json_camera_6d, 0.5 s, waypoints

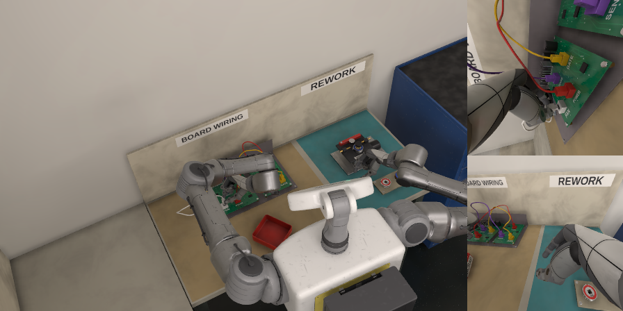R 459 67 1917, -48 68 55, -27 -71 64, 15, tips 15 28 134, 16 72 136, 7 47 80, -11 43 71. L -31 165 2009, -60 70 39, 41 69 -60, 2, tips 17 -38 133, 18 -63 135, 7 -49 68, -11 -47 60. Base. Camera 1690, -10 -65 -76
{"right": {"position": [0.459, 0.067, 1.917], "rotation": [-0.836, -0.155, -0.527, -0.274, -0.714, 0.645], "gripper": 0.015, "thumb": [0.015, 0.028, 0.134], "index": [0.016, 0.072, 0.136], "middle": [0.007, 0.047, 0.080], "ring": [-0.011, 0.043, 0.071]}, "left": {"position": [-0.031, 0.165, 2.009], "rotation": [0.690, 0.201, 0.696, 0.407, 0.686, -0.602], "gripper": 0.002, "thumb": [0.017, -0.038, 0.133], "index": [0.018, -0.063, 0.135], "middle": [0.007, -0.049, 0.068], "ring": [-0.011, -0.047, 0.060]}, "base": [0.000, 0.000, 0.000]}

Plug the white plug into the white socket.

{"right": {"position": [0.459, 0.067, 1.917], "rotation": [-0.836, -0.154, -0.527, -0.274, -0.714, 0.644], "gripper": 0.015, "thumb": [0.015, 0.028, 0.134], "index": [0.016, 0.072, 0.136], "middle": [0.007, 0.047, 0.080], "ring": [-0.011, 0.043, 0.072]}, "left": {"position": [-0.031, 0.170, 2.014], "rotation": [0.690, 0.201, 0.696, 0.407, 0.687, -0.602], "gripper": 0.000, "thumb": [0.021, -0.074, 0.115], "index": [0.024, -0.027, 0.115], "middle": [0.007, -0.049, 0.068], "ring": [-0.011, -0.046, 0.061]}, "base": [0.000, 0.000, 0.000]}
